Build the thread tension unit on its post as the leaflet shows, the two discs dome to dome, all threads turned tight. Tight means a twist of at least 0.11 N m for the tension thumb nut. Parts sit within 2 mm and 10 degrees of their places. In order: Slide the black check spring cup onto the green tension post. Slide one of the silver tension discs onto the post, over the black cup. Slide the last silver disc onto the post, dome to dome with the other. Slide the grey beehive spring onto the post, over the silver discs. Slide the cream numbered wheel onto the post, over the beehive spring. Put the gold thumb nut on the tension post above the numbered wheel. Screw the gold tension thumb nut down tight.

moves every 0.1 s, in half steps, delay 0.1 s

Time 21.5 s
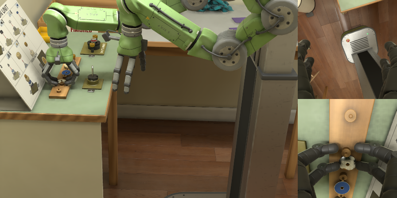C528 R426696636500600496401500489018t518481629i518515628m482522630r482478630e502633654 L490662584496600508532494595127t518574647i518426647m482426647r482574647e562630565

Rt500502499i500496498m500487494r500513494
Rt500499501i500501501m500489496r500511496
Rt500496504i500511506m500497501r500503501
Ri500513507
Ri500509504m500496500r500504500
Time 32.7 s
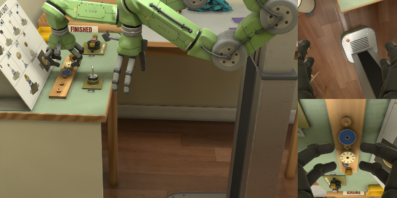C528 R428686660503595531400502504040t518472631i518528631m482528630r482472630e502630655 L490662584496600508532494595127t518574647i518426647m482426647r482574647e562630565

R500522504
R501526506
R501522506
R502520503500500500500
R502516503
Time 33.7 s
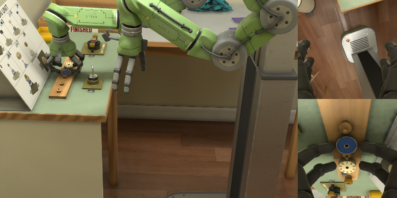C528 R427694661503595531400502504039t518473631i518527631m482527630r482473630e502632655 L490662584496600508532494595127t518574647i518426647m482426647r482574647e562630565

Ri500495500
Ri500495500m500495500r500505500
Ri500495500m500495500r500505500
Rt500497499i500499499m500499500r500501500
Rt500501498i500494497m500495498r500505498
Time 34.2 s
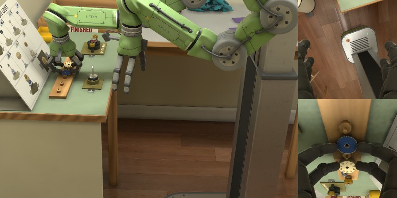C528 R427694661503595531400502504029t518477631i518522631m482521630r482480630e502632655 L490662584496600508532494595127t518574647i518426647m482426647r482574647e562630565

Rt500506496i500489494m500491495r500510495
Rt500511495i500484492m500485492r500515492
Ri500484493m500488495r500512495
Rt500512496m500493498r500507498
Rt500510496i500486495m500500502r500500502
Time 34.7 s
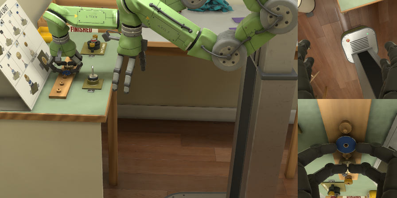C528 R427694661503595531400502504027t518477631i518520630m482507624r482493624e502632655 L490662584496600508532494595127t518574647i518426647m482426647r482574647e562630565

Rt500508496i500489496m500504503r500496503
R502498499t500506497i500493498m500507504r500493504
R502488499t500504497i500494498m500507503r500493503
R501474497t500503499i500495499m500506503r500494503
R500460496498500501500i500496499m500504502r500496502
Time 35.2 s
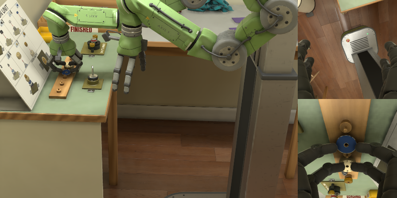C528 R427691661503595531400502504027t518477631i518520631m482514628r482486629e502632655 L489662584496600508532494595127t518574647i518426647m482426647r482574647e562630565

R502450496496500500500m500503501r500497501
R510432494489500501500t500502499i500497499r500497501
R525424491485500502500m500502501
R552442478479500503500i500498499
R576470464476502502500
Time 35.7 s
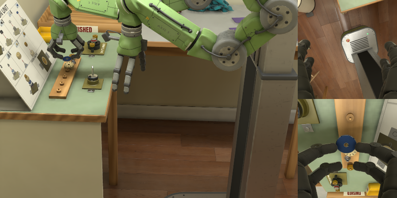C528 R432676658501598520400500503027t518477631i518520631m482518630r482482630e507629657 L489662584496600508532493595127t518574647i518426647m482426647r482574647e562630565

R591490458475502500500m500501500
R590498456477500499500i500497499
R576504464479500500500m500500499
R556508473484500500500t500503498i500496498m500499499r500501499
R532514484i500495498m500498499r500502499
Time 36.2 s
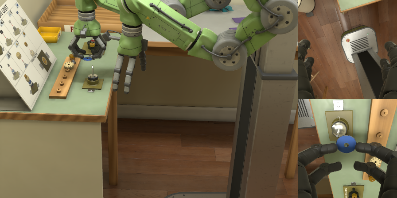C528 R452675648499600502400499503027t518477631i518520631m482518630r482482630e525635660 L490662584496600508532494595127t518574647i518426647m482426647r482574647e561630565

R516518491496500498500t500504498i500494497m500498499
R507514496m500497499r500502499
hold
Rm500499500
hold
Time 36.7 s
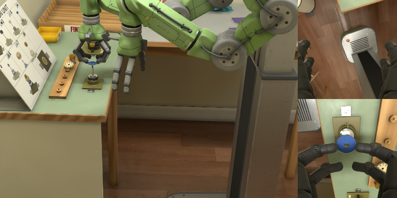C528 R454678647500600500400500503027t518477631i518520631m482515629r482484629e527637660 L489662584496600508532494595127t518574647i518426647m482426647r482574647e561630565

Rt500503499i500495498m500501501r500500501
R501500502505500501500r500499501
R499502503509500504500i500496498m500502501
Rt500502499r500498501
R503500501503500501500i500497499m500502501
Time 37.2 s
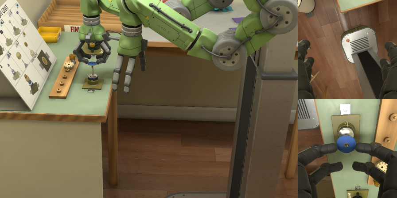C528 R454678647498600504400498503027t518477631i518520631m482517630r482484630e527637659 L490662584496600508532494595127t518574647i518426647m482426647r482574647e561630565

R503502501
R503504501r500499500
R500506500m500501500
R500506500
hold
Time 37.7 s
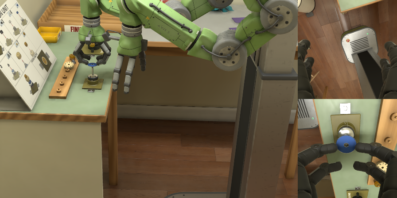C528 R454680647499600504400499503027t518477631i518520631m482518630r482482630e527638659 L490662584496600508532494595127t518574647i518426647m482426647r482574647e561630565

Rt500503499i500496498m500499499r500501499
Ri500495498m500498499r500502499
R503498501
R503500501t500504498
R503504501
R502508499
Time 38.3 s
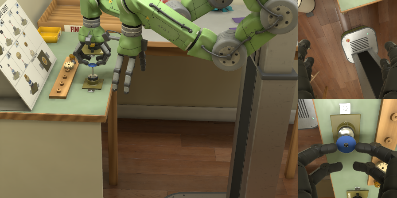C528 R454680647499600504400498503027t518477631i518520631m482517629r482484629e527638659 L490662584496600508532494595127t518574647i518426647m482426647r482574647e561630565

R502506499t500503498
R501504497
Ri500496498r500499500
R501500502t500503499m500501500
R502500503
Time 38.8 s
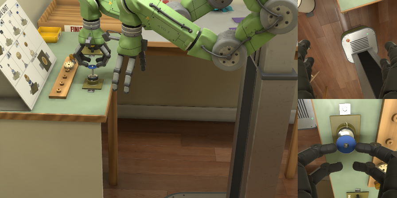C528 R454681647499600504400498503027t518477631i518520631m482517629r482483629e527639659 L490662584496600508532494595127t518574647i518426647m482426647r482574647e561630565

R503500505
R505500501
R503500498i500495498m500499500r500501500
hold
R502502499i500495498
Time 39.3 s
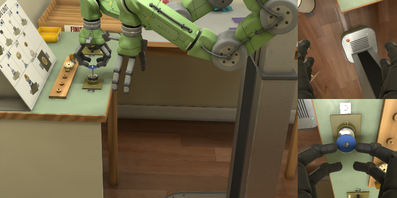C528 R454682647499600504400498503027t518477631i518520631m482517629r482483629e528639659 L490662584496600508532494595127t518574647i518426647m482426647r482574647e561630565

hold
hold
Ri500496498m500501500r500499500
hold
R502502499
R502512499
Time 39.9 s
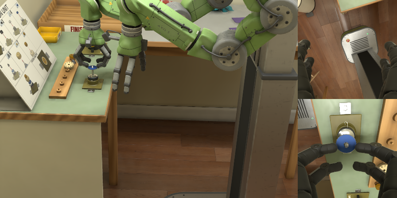C528 R454682647499600504400498503027t518477631i518520631m482517629r482483629e528639659 L490662584496600508532494595127t518574647i518426647m482426647r482574647e561630565

R502520499
R502526499i500495498m500499500r500501500
R502526499i500496499
R503516501t500501500i500499500m500499500r500501500
Rt500499500i500501500m500501500r500499500
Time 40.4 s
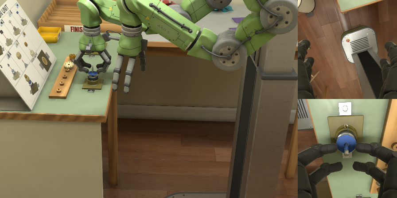C528 R454688647499600504400499503027t518477631i518520631m482517629r482484629e528642659 L490662584496600508532494595127t518574647i518426647m482426647r482574647e561630565

Rt500498500m500502500r500498500
Rt500497500i500503500m500504500r500496500
Rt500495500i500506500m500508501r500491501
Ri500507500m500509501r500491501
Rr500492501
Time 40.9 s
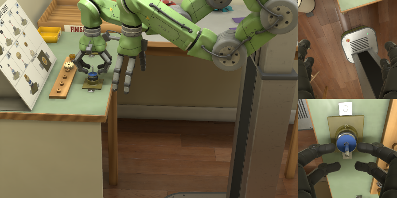C528 R454688647499600504400498503037t518472631i518525631m482523630r482476630e529642659 L490662584496600508532494595127t518574647i518426647m482426647r482574647e561630565

Rt500499499
Rm500502500
hold
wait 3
R500480500
R499458503t500504500i500497499m500497500r500503500
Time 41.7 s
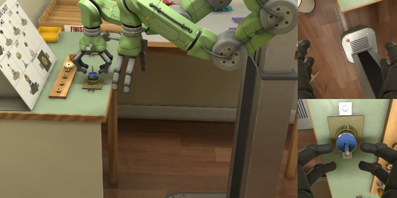C528 R454688647499600504400499503041t518471630i518528631m482527630r482472631e528642659 L490662584496600508532494595127t518574647i518426647m482426647r482574647e561630565

R494434510496502500500t500506500i500494499m500495500r500505500
R485424522488506502500
R464446550473514506500t500503500i500495500m500496500r500504500
R443480578460520507500t500502500
R432504591452522509500t500498500i500499500
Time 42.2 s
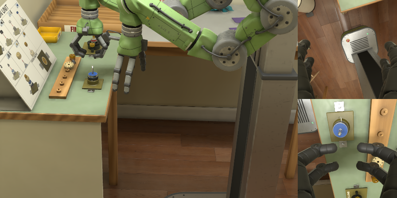C528 R448674654496600491401497511029t518477630i518522630m482522630r482477630e522637665 L490662584496600508532493595127t518574647i518426647m482426647r482574647e561630565

R433518593453522511500t500502499i500494498m500493498r500507498
R440538585461520508500t500499500i500499500m500499500r500501500
R450552570468516504500t500503499i500495498m500495498r500505498
R464548550477512504500t500501501i500503501m500503501r500497501
R477536532486508503500
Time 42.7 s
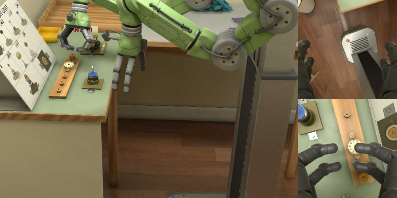C528 R431683675487589456404500529023t518479630i518518629m482518629r482482629e511640679 L489662584496600508532494595127t518574647i518426647m482426647r482574647e562630565

R489520513
R498506504
hold
hold
hold
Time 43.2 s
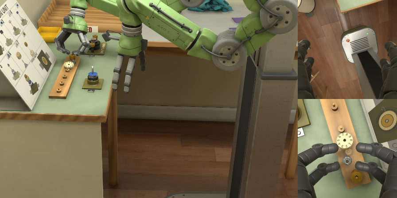C528 R429686677485588454405500530027t518479631i518521630m482521630r482478630e510640680 L490662584496600508532494595127t518574647i518426647m482426647r482574647e562630565

hold
R501500497
hold
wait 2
R502508499498504501500
R502518499498510501500
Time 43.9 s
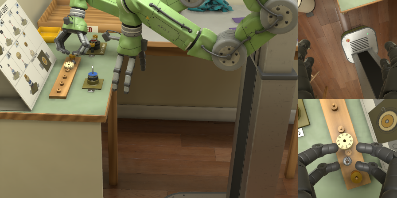C528 R429686677485588454405500531027t518479631i518521630m482521630r482478630e511640680 L490662584496600508532494595127t518574647i518426647m482426647r482574647e562630565

R502522499500510500500
R502520499500508500500
R502516499
R502510499
R502504499
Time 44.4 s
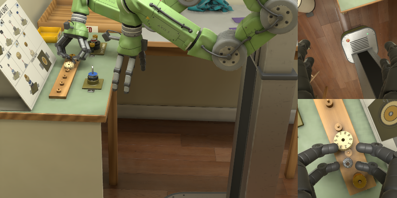C528 R429691677482587454407500537027t518479631i518522630m482521630r482478630e512646680 L490662584496600508532494595127t518574647i518426647m482426647r482574647e562630565

hold
hold
hold
hold
R502502499500494500500
R502504499500490500500
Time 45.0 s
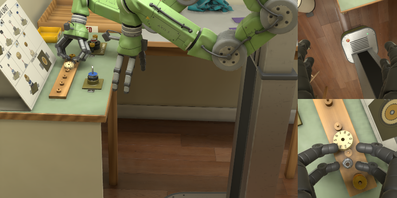C528 R429692677482587454407500536027t518479631i518522630m482521630r482478630e512646680 L490662584496600508532494595127t518574647i518426647m482426647r482574647e562630565

R503504498500488500500
R503504498500488500500e490502503 Le498498501
hold
hold
hold
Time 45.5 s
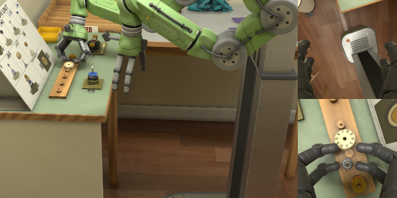C528 R429693677486587453404500528027t518479631i518522630m482521630r482478630e510646680 L490662584496600508532494595127t518574647i518426647m482426647r482574647e562630565

Rt500504500i500497500m500498500r500503500
Rt500506500i500495500m500495500r500505500
hold
Rt500503500i500495500m500495500r500505500
Rt500502500i500495500m500495500r500505500
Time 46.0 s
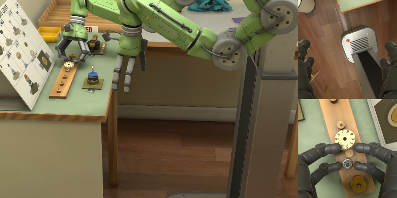C528 R429693677486587453404500528017t518484631i518517630m482517630r482483630e510646680 L490662584496600508532494595127t518574647i518426647m482426647r482574647e562630565

Rt500502500
Rt500499499i500499499m500498499r500502499
Rt500500498i500497498m500495497r500505497
hold
hold
R502490499
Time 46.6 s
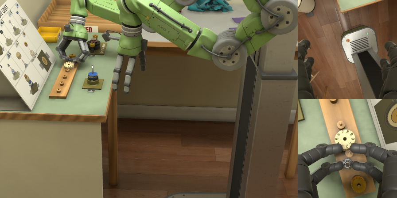C528 R429693677486587453404500528010t518486629i518511629m482516631r482484631e510646680 L490662584496600508532494595127t518574647i518426647m482426647r482574647e562630565

R502482499
R502476499
R503478501
R502486499
R502494499
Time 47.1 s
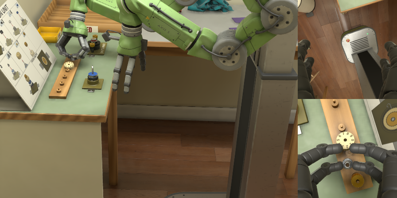C528 R429689677486587453404500528009t518486629i518511629m482516631r482484631e509646680 L490662584496600508532494595127t518574647i518426647m482426647r482574647e562630565

hold
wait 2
R502480499
R503456498503498501500
R507430489503496501500
R516418475500494500500
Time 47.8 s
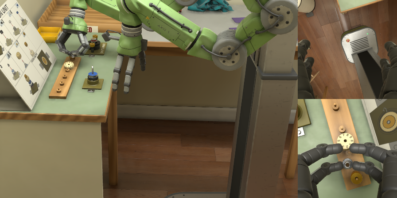C528 R429683677487588454404500528009t518486629i518511629m482516631r482484631e509644680 L490662584496600508532494595127t518574647i518426647m482426647r482574647e562630565

R531438445499494498500
R548468418499494498500
R557488403499492498500
R561496401
R561500401498494501500
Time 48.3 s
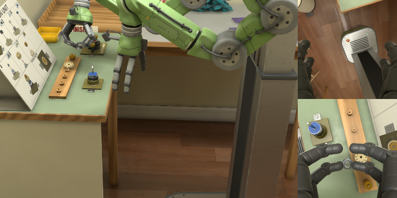C528 R440672659489588453403500522009t518486629i518511629m482516631r482484631e517648672 L490662584496600508532494595127t518574647i518426647m482426647r482574647e562630565

R557500406498494501500
R549502419499494498500
R538504437499496498500
R524512461
R512518481497498499500
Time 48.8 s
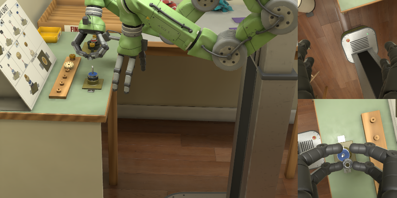C528 R452673638491588453402499519009t518486629i518511629m482516631r482484631e527653665 L490662584496600508532494595127t518574647i518426647m482426647r482574647e561630565

R505514493
R502504499
hold
hold
hold
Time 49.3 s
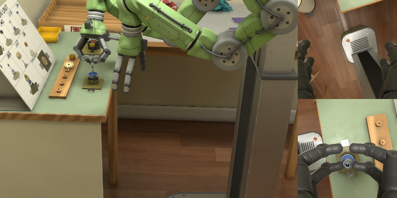C528 R453675637491587452402500518009t518486629i518511629m482516631r482484631e528654665 L490662584496600508532494595127t518574647i518426647m482426647r482574647e562630565

hold
R503500501
R502500503
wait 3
R503506498
R502514496
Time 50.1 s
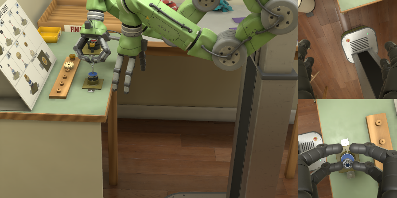C528 R453675637491587452402500518009t518486629i518511629m482516631r482484631e528654665 L490662584496600508532494595127t518574647i518426647m482426647r482574647e562630565

R502518496
R502518499
R502516499
R501516502
R503516501
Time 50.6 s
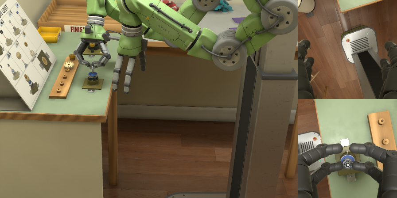C528 R453680637491587452402500518009t518486629i518511629m482516631r482484631e530655665 L490662584496600508532494595127t518574647i518426647m482426647r482574647e562630565

R502516499
R502516499
R503516501
Rt500498500i500503500m500498498r500502498
R502502499t500494501i500508501m500504499r500496499
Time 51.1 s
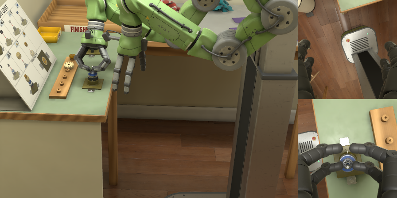C528 R453685637492587452402500518009t518486629i518511629m482516631r482484631e531656665 L490662584496600508532494595127t518574647i518426647m482426647r482574647e562630565

Rt500491502i500512502m500507500r500493500
Rm500508501r500492501
hold
hold
Rm500501500r500499500
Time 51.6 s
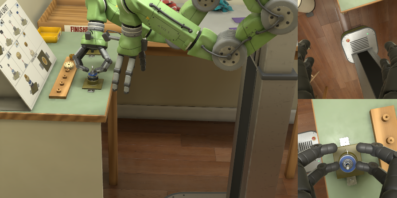C528 R453685637491587452402500518031t518476631i518523630m482523631r482477631e531656665 L490662584496600508532494595127t518574647i518426647m482426647r482574647e562630565

hold
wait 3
R501480502
R499460503503500501500t500498500i500503500m500502500r500498500
R488446519514496501500
R473446534527492499500m500502500r500498500
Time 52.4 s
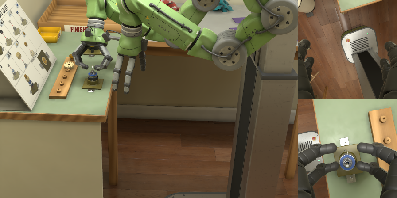C528 R452678639492589455401499517034t518475631i518525631m482525631r482475631e528654665 L490662584496600508532494595127t518574647i518426647m482426647r482574647e562630565

R451462555542488497500
R438486572555484496500
R435506580560482496500
R439522579558484497500
R445544573551486496500
